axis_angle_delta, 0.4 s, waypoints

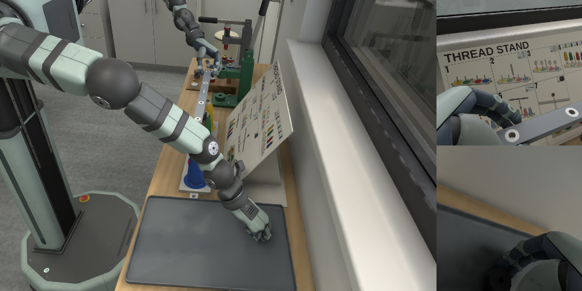R 666 -301 778, 10 16 -98, 84 -55 0, 24, tips 12 20 105, 20 57 105, 5 57 105, -8 34 55. L 498 133 991, -1 -71 -70, -100 1 0, 22, tips 12 -22 104, 20 -57 105, 6 -57 105, -8 -34 55. Base. Camera 558 -787 1430, -1 78 -62, 100 6 7

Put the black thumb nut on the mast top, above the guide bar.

right position: -0.1 0.0 -0.2; rotation: 0.45 0.89 0.07 0.1; gripper: 0.5; thumb: 0.2 2.1 -0.7; index: -0.1 -0.8 -0.3; middle: 0.0 -0.8 -0.3; ring: 0.0 0.0 -0.2
left position: 0.1 0.0 0.0; thumb: 0.1 0.0 0.0; index: 0.0 0.1 0.0; middle: -0.1 0.1 0.0; ring: 0.0 0.0 0.0
base: 0.0 0.0 0.0
